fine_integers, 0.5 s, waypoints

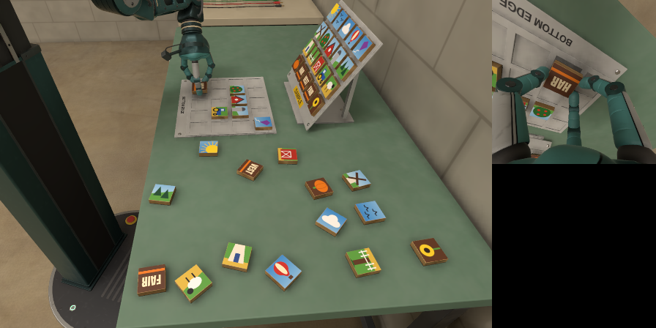R 215 389 857, 3 6 -100, -35 93 4, 41, tips 0 -52 154, 15 9 151, -15 9 151. Base. Camera 603 -464 1378, -19 70 -69, 96 27 1
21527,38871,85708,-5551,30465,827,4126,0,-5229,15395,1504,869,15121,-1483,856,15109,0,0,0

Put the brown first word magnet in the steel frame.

21574,38880,84697,-5557,30460,842,2632,0,-4707,15374,1435,844,15096,-1416,833,15085,0,0,1
